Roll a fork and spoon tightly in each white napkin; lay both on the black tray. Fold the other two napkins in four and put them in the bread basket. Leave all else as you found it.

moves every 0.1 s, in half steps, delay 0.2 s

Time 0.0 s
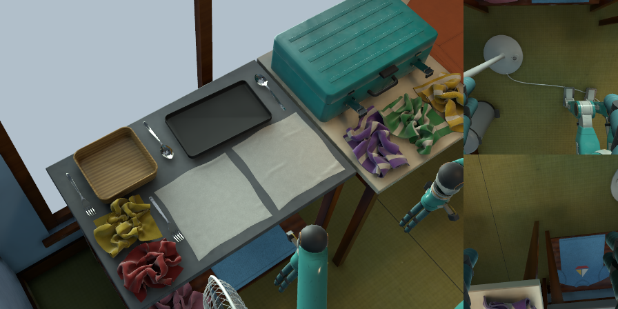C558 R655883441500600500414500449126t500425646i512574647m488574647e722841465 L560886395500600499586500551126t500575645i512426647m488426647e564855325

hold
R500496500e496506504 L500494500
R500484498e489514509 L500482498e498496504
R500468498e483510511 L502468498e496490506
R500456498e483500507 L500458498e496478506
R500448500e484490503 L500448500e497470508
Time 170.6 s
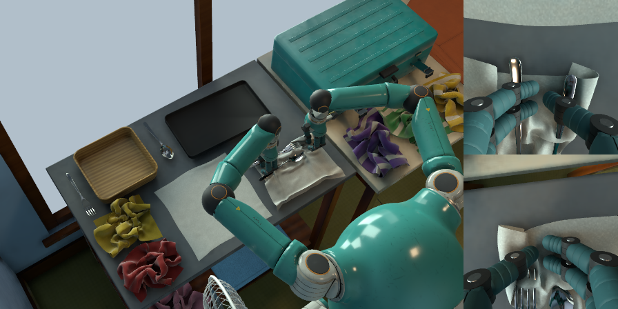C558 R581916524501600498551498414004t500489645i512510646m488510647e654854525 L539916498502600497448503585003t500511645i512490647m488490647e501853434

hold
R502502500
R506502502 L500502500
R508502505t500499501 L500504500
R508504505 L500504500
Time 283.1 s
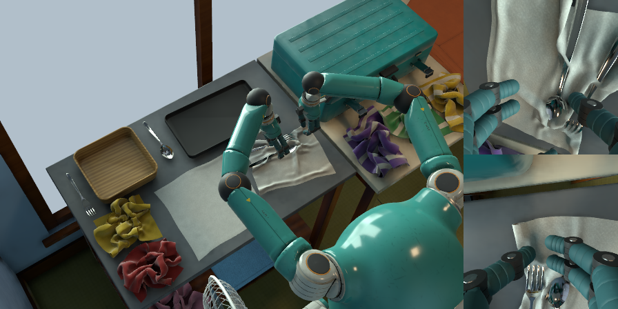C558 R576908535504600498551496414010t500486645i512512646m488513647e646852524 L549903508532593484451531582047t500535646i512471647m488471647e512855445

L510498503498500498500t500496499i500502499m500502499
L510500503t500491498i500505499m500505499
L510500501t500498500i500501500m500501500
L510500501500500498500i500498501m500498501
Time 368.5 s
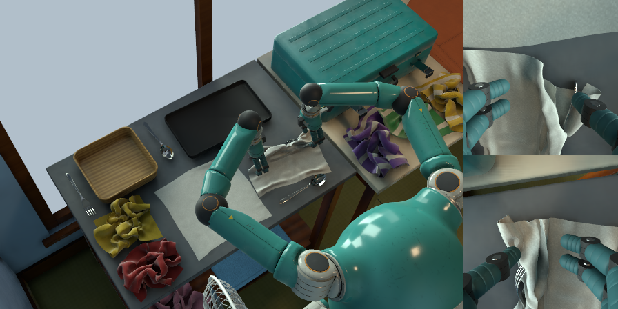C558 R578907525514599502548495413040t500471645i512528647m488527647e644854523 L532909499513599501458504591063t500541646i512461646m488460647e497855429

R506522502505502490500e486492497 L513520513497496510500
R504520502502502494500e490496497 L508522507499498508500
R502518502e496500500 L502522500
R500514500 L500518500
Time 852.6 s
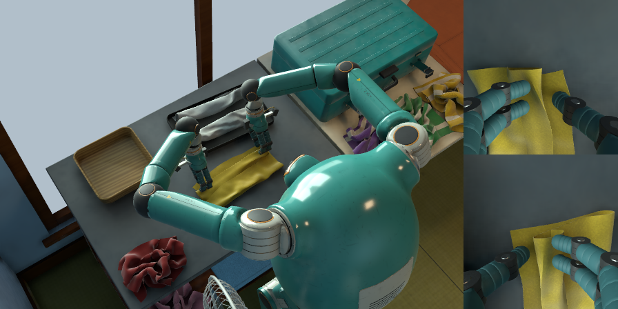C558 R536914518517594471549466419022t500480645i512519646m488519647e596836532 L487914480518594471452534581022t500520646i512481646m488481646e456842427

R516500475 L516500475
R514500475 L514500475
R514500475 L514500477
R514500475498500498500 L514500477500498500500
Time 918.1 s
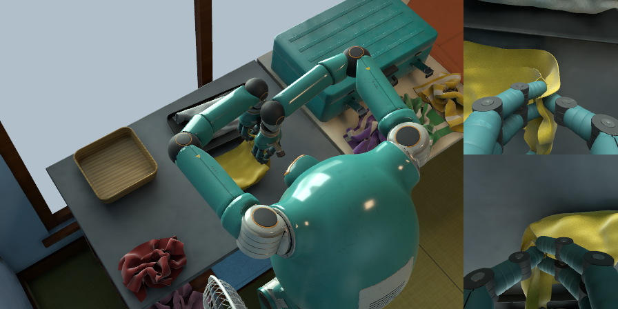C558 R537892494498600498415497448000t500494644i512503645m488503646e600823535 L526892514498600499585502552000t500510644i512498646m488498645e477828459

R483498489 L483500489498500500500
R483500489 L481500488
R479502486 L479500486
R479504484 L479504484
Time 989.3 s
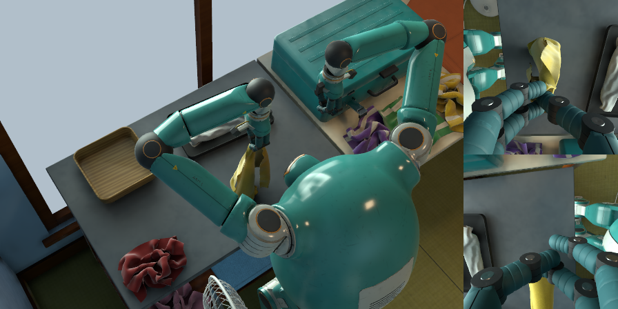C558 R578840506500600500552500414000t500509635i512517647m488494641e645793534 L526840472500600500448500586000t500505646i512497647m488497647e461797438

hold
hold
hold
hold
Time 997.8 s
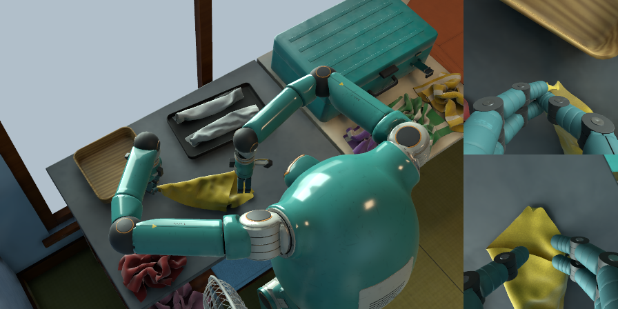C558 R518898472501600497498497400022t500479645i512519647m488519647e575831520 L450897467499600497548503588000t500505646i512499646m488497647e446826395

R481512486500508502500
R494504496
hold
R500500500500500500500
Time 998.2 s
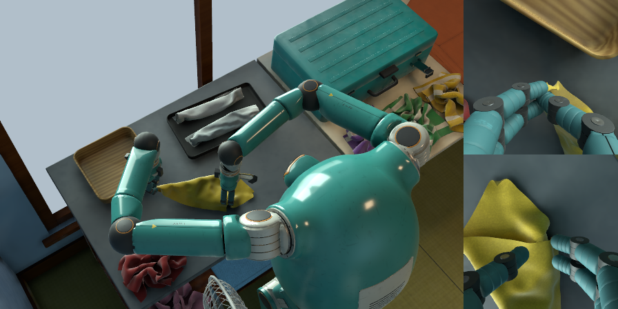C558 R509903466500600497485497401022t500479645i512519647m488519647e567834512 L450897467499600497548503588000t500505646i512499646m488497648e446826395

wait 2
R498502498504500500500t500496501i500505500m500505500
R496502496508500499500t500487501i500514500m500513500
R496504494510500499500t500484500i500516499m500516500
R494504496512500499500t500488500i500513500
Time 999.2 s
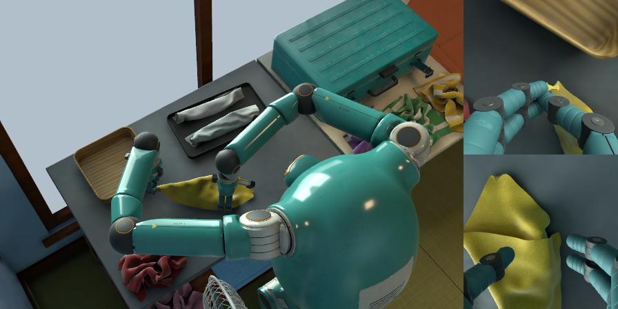C558 R507904465501600507486508401054t500464646i512535647m488535647e563833507 L450897467499600497548503588000t500505646i512499646m488497648e446826395

R494504494510500499500
R496502496508500501500
hold
hold
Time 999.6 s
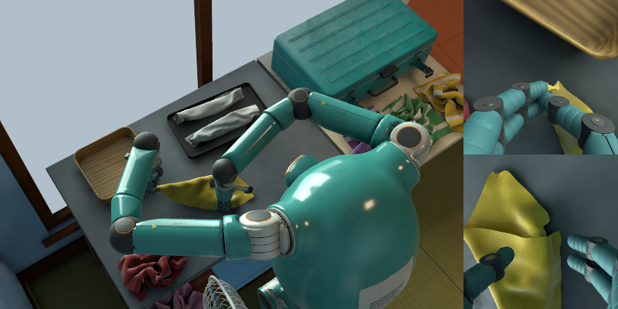C558 R506905464502599516486516402054t500464646i512535647m488536647e559832502 L450897467499600497548503588000t500505646i512499646m488497648e446826395

hold
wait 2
R500500504502498498500t500491500i500508500m500508500
R497500508t500483500i500517500m500516500
R497498510t500476500i500524500m500524500
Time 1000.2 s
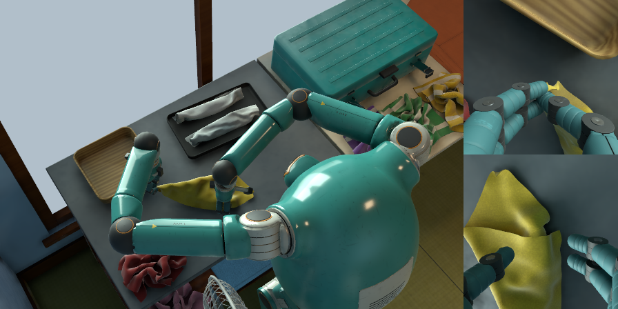C558 R506905464502598517486517402055t500464646i512535647m488536647e559832502 L450897467499600497548503588000t500505646i512499646m488497648e446826395

R497496512502500500500t500478500i500524500m500524500
R497494514t500484499
R497494516502498500500
R497496516502498500500
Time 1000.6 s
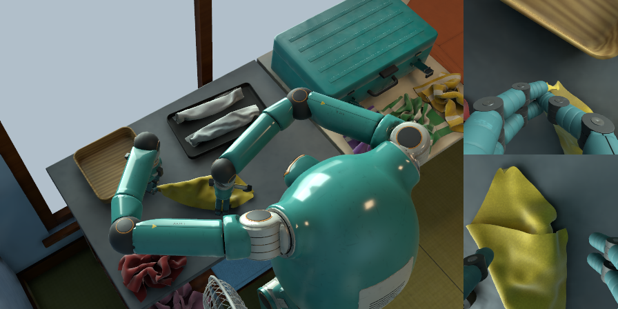C558 R505904466503598519487519403104t500439646i512560647m488560647e559831502 L450897467499600497548503588000t500505646i512499646m488497648e446826395

R497496514504498500500
R497496514t500499500
R497496514502498498500
R497496514e500488500
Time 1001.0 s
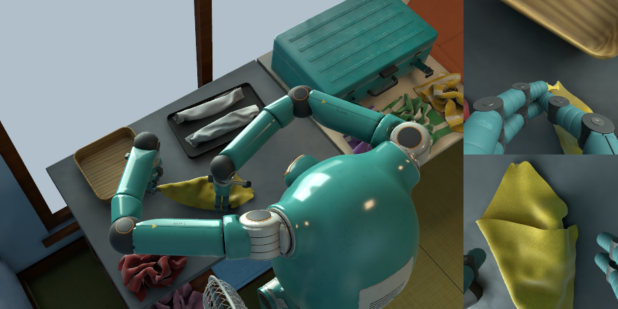C558 R505903469502598521488521403114t500434645i512565647m488565647e559830503 L450897467499600497548503588000t500505646i512499646m488497648e446826395

R495496514502498500500e500488500
R495494514
R497498514502500500500
R497496514504500498500
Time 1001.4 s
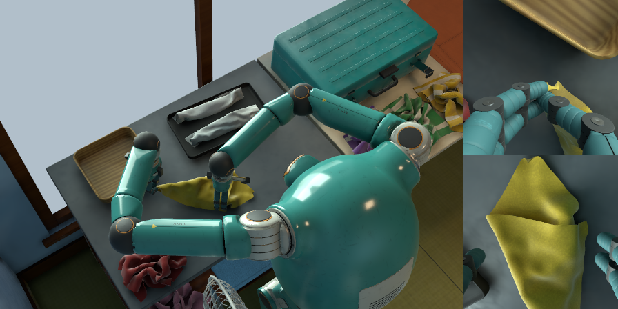C558 R504902472503597522490522403115t500433645i512565647m488565647e560828503 L450897467499600497548503588000t500505646i512499646m488497648e446826395

R497496514
R499496510502498500500
R499498510
hold
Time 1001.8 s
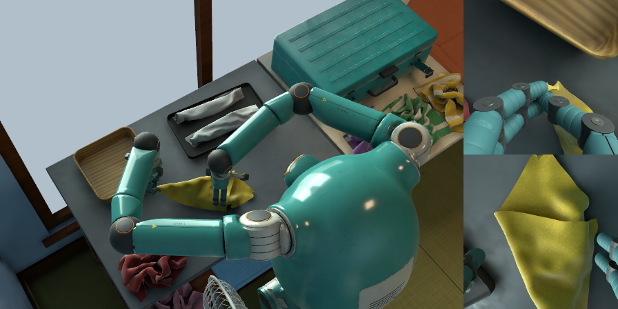C558 R503902475503597524490524403115t500433645i512565647m488565647e560827503 L450897467499600497548503588000t500505646i512499646m488497648e446826395

hold
hold
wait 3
R500510500
R500520500
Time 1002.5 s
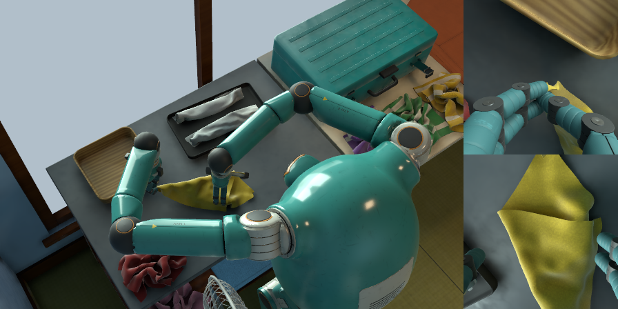C558 R503901476503597524491524403115t500433645i512565647m488565647e560827504 L450897467499600497548503588000t500505646i512499646m488497648e446826395

R500524500
R498524500
R498524500
R500524500
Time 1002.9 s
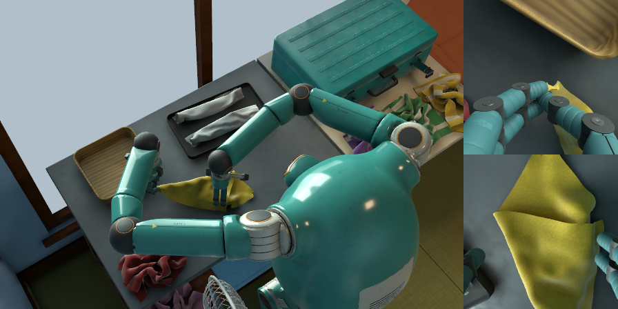C558 R503905476503597524491524403115t500433645i512565647m488565647e560829503 L450897467499600497548503588000t500505646i512499646m488497648e446826395

hold
R500504500
R500500500
hold
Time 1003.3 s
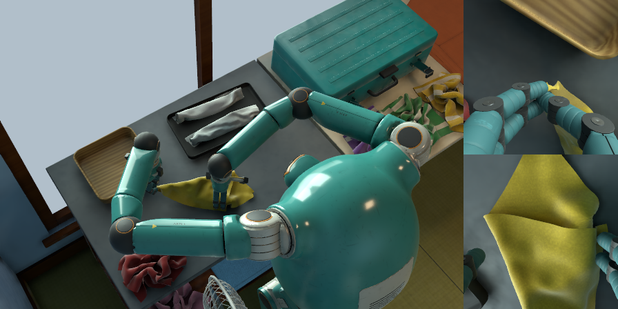C558 R503909476503597524491524403115t500433645i512565647m488565647e560832503 L450897467499600497548503588000t500505646i512499646m488497648e446826395

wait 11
R500504500
R500506500
R500508500
R500508502500502502500
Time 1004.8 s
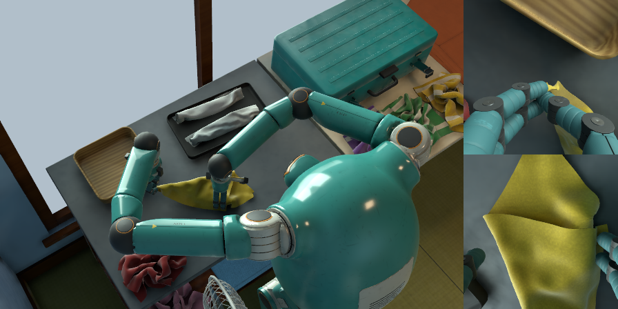C558 R503910476503597524491524403115t500433645i512565647m488565647e560832503 L450897467499600497548503588000t500505646i512499646m488497648e446826395

R500508502
R500508502
hold
hold
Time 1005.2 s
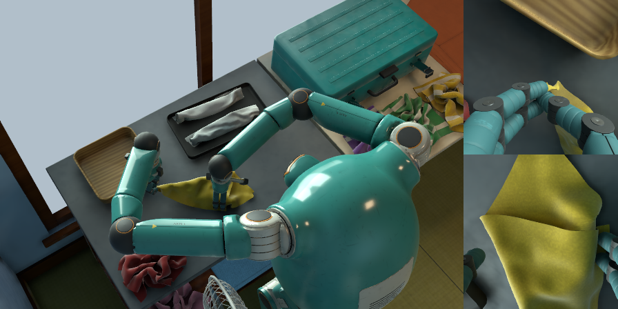C558 R503911477502597524489524404115t500433645i512565647m488565647e560833503 L450897467499600497548503588000t500505646i512499646m488497648e446826395

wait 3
R500502500
R500504500
R500504500
R500504502
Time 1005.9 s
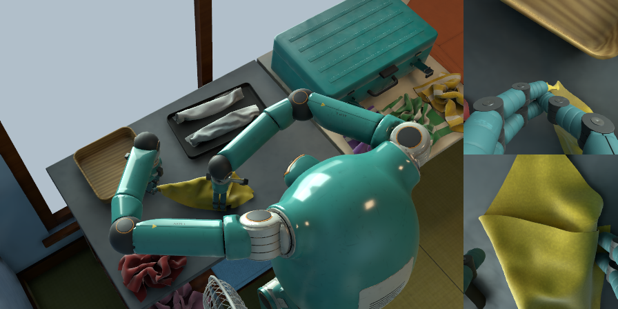C558 R503912477502597524490524404115t500433645i512565647m488565647e560833502 L450897467499600497548503588000t500505646i512499646m488497648e446826395

hold
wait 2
Ri500500499
hold
hold
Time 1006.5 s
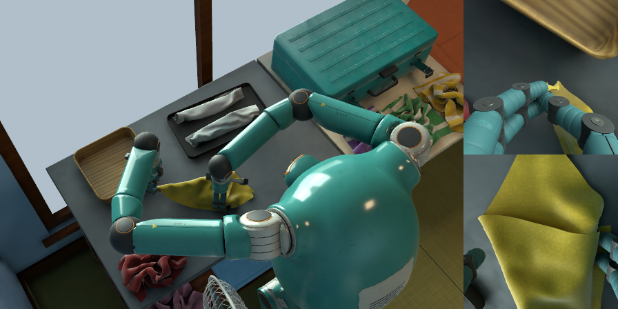C558 R503912477502597523490524403115t500433645i512565646m488565647e560834503 L450897467499600497548503588000t500505646i512499646m488497648e446826395

R500502500
R500502498
R499502492i500500501
R499504486
R499504484m500501499
R499506482m500502499
R498506480
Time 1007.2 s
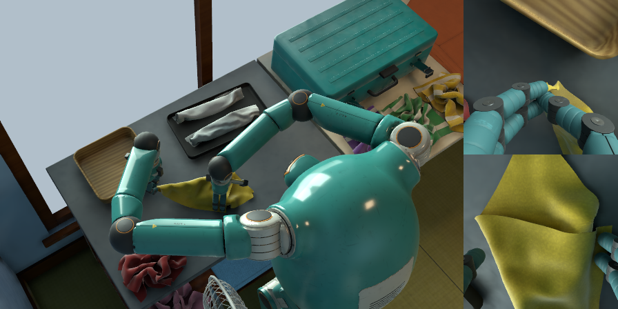C558 R503912475502597524489524403114t500433645i512565647m488564647e560834502 L450897467499600497548503588000t500505646i512499646m488497648e446826395

R498506480i500503499m500501500
R499506482i500505499
R499506482
R500506480i500507498
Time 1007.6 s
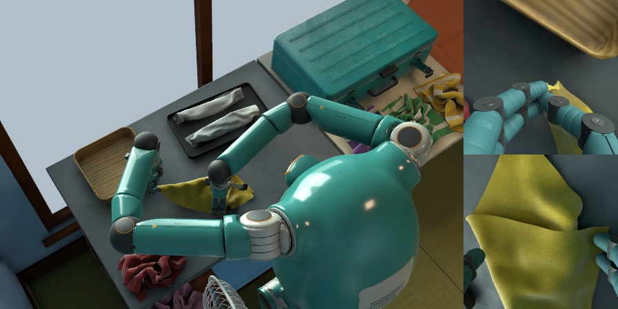C558 R502912472502597523490523403113t500433645i512562647m488566646e559834500 L450897467499600497548503588000t500505646i512499646m488497648e446826395

R500506480
R499506482i500507498
R497506484i500506499
R499506488
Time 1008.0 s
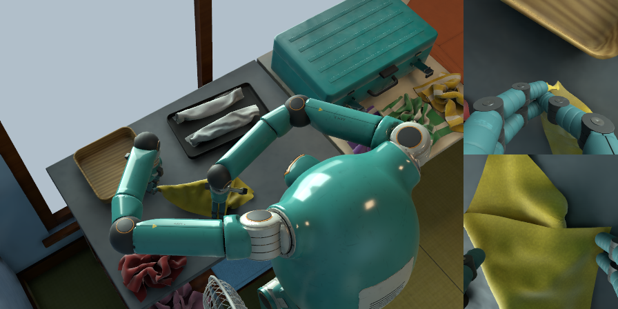C558 R502913468502597523489523403114t500433645i512564646m488566646e558835498 L450897467499600497548503588000t500505646i512499646m488497648e446826395

Ri500505500
hold
hold
hold
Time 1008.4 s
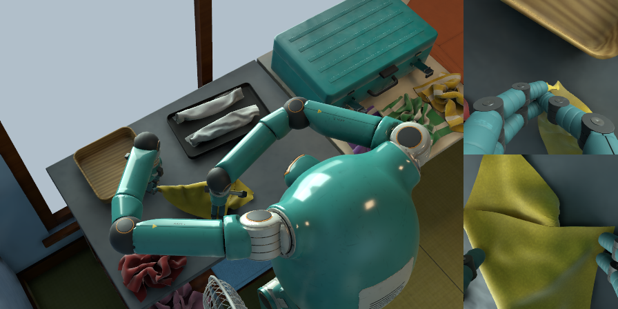C558 R502913466502597523490523403116t500433645i512566646m488566646e557835496 L450897467499600497548503588000t500505646i512499646m488497648e446826395

hold
R500494500
R500486498504498498500
R500480498i500499500
R500480498i500497500
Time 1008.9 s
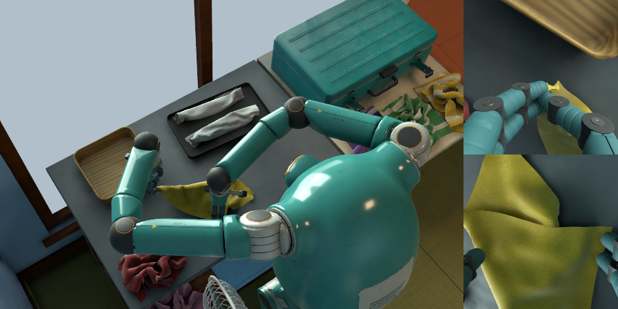C558 R502912466502597523490523403117t500433645i512569646m488566646e557835496 L450897467499600497548503588000t500505646i512499646m488497648e446826395

R500486500502500500500i500496500
hold
Ri500499500
hold
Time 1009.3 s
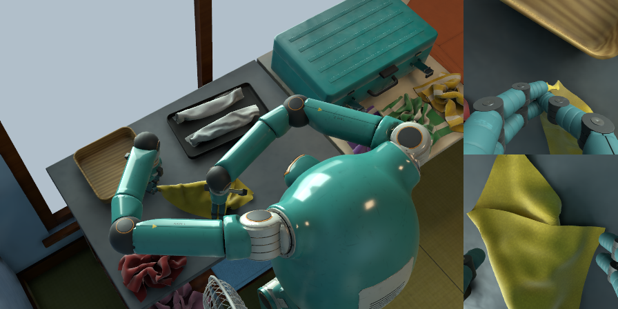C558 R502908466502597525491525404116t500433645i512566646m488566646e556833496 L450897467499600497548503588000t500505646i512499646m488497648e446826395

Rt500504500i500495500m500495500
R500498500500502500500t500512500i500487500m500487500
R500496498498504500500i500487500m500487500
R500494496496506502500t500509500i500487500m500487500
R502492496494508502500t500505500i500487500m500487500
R502492494494508502500t500504500i500487500m500487500
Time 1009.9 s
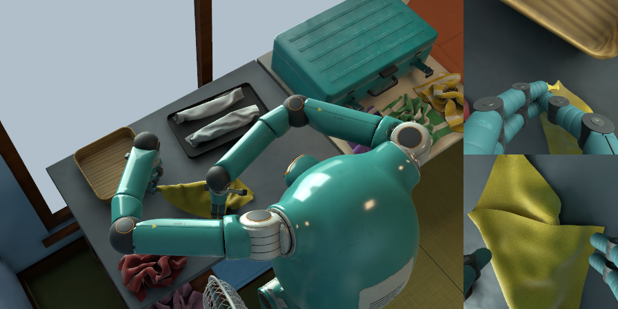C558 R502908465503597524489525404096t500442645i512556646m488556646e556832496 L450897467499600497548503588000t500505646i512499646m488497648e446826395

R501494492496508502500t500505500i500487500m500487500
R501494492496508500500t500508500i500487500m500488500
R501494492494508500500t500509500i500488500m500488500
R501496492494508502500t500510500i500488500m500488500
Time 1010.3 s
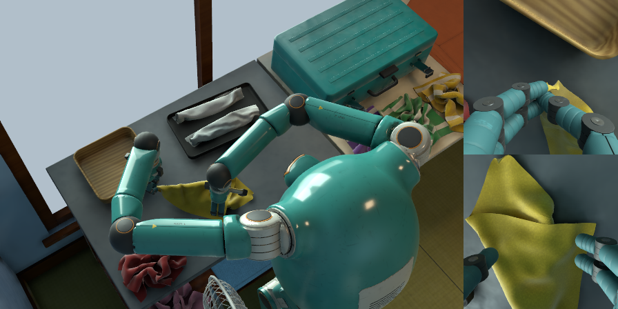C558 R502906464503598521483521404077t500448645i512541646m488542646e557832497 L450897467499600497548503588000t500505646i512499646m488497648e446826395

R501498492494508502500t500510500i500488500m500488500
R501498492496508502500t500512500i500489500m500488500
R499498492496508502500t500512500i500496500m500495500
R499498492494508502500t500512500i500496500m500495500
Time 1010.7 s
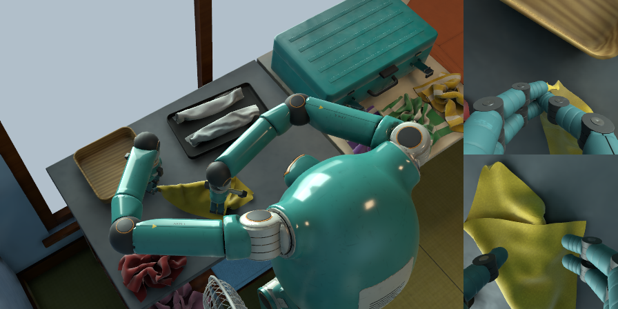C558 R502905462503599516478517404052t500459645i512528646m488528646e557833498 L450897467499600497548503588000t500505646i512499646m488497648e446826395

R501498492494508502500t500512500i500497500m500497500
R501500492496510502500t500503500i500499500m500499500
R499500490496508500500t500506498i500493498m500493498
R499500490494508500500t500503500i500499500m500499500
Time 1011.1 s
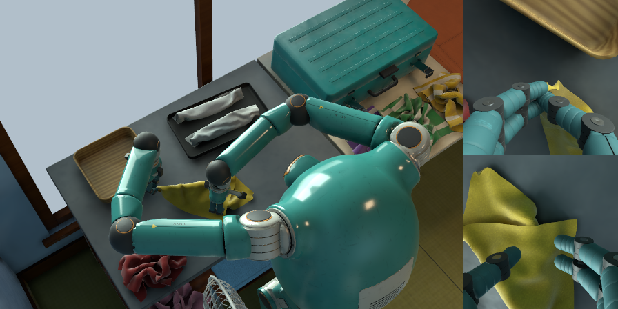C558 R502905460503599512471513405031t500473646i512521646m488521646e558834498 L450897467499600497548503588000t500505646i512499646m488497648e446826395

R501498490494508502500t500507498i500496499m500496499
R501500490494508502500t500515495i500491497m500490497
R499502490494506502500t500501501i500501501m500501501
R499506490492504503500t500503500i500498500m500498500
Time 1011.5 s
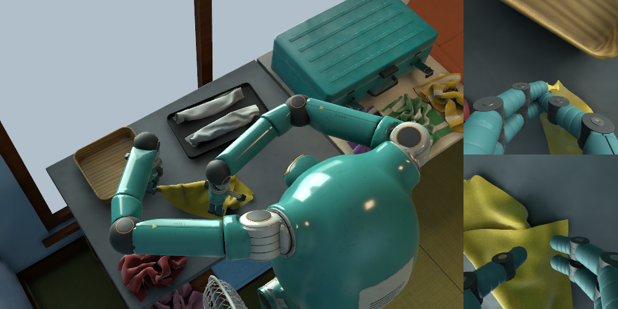C558 R502905458503600509465509407022t500478645i512518646m488518646e558835498 L450897467499600497548503588000t500505646i512499646m488497648e446826395

R499510488492502503500t500494503i500506502m500506502
R499514488492500503500m500504501
R497516488492498503500
R499516490492500503500
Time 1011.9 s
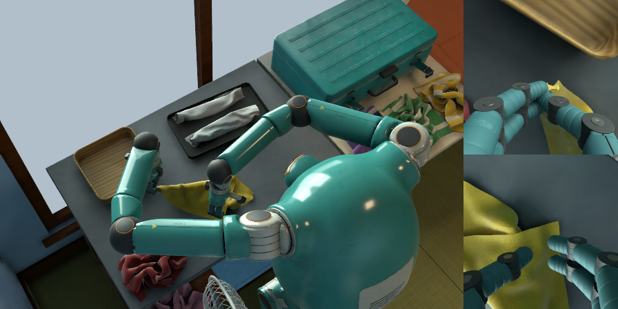C558 R502906456501600503462503408015t500483644i512515645m488515646e559837499 L450897467499600497548503588000t500505646i512499646m488497648e446826395

R499512492
R500506496498500502500
hold
hold
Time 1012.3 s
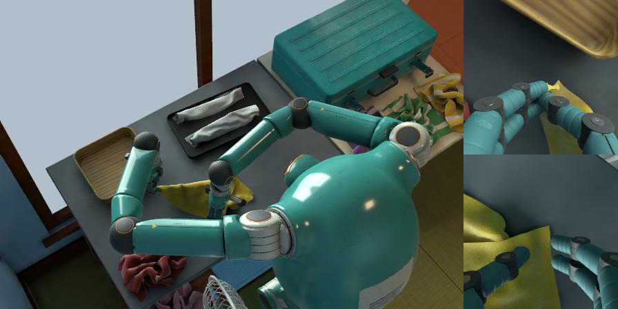C558 R502909454499600498462498407021t500480645i512519646m488518646e560840499 L450897467499600497548503588000t500505646i512499646m488497648e446826395

hold
hold
R496508504500496500500
R492516505500490500500
R492520503498488500500
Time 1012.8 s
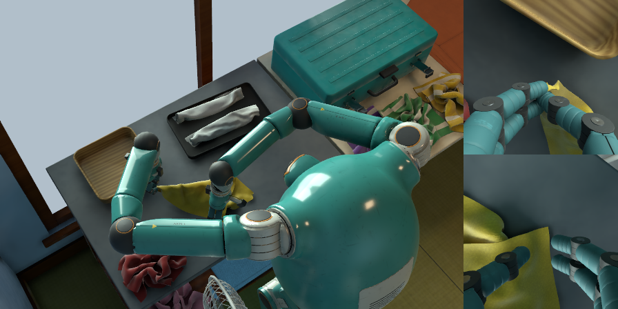C558 R502909453499600498463497407021t500480645i512519646m488519646e560840500 L450897467499600497548503588000t500505646i512499646m488497648e446826395

R496520504498492500500
R498522502500496500500
R500520500
R500512500
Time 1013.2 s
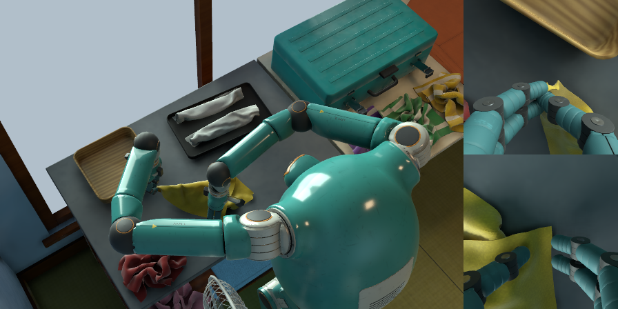C558 R500914454499600497469497405021t500480645i512519646m488519646e560842498 L450897467499600497548503588000t500505646i512499646m488497648e446826395

hold
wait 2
R500502500
R500504500
R500506500
